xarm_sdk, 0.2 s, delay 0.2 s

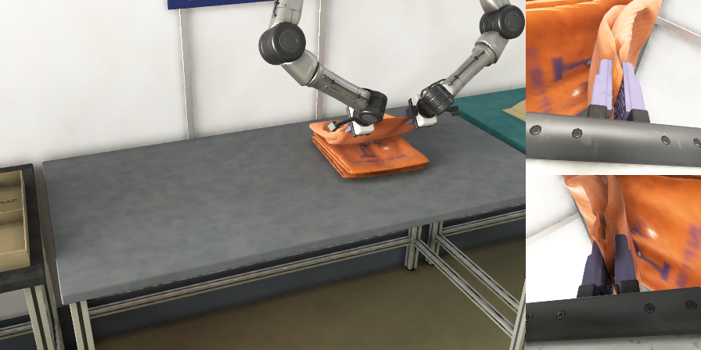R -49 -101 948, 76 -4 -65, -65 3 -76, 7. L -40 108 949, 75 -4 -66, 66 -3 75, 7. Base. Camera -1645 966 1718, 84 -30 -46, -34 -94 -1
right.set_servo_cartesian([-48.9, -100.6, 948.3, -130.8, 0.1, -92.8])
right.set_gripper_position(68)
left.set_servo_cartesian([-39.6, 107.7, 948.5, 131.2, 0.0, 87.3])
left.set_gripper_position(67)
base.move(0.0, 0.0, 0.0)

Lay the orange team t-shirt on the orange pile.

right.set_servo_cartesian([-71.6, -100.3, 922.6, -128.9, 0.1, -92.7])
right.set_gripper_position(52)
left.set_servo_cartesian([-62.7, 109.1, 923.1, 129.4, -0.2, 87.3])
left.set_gripper_position(44)
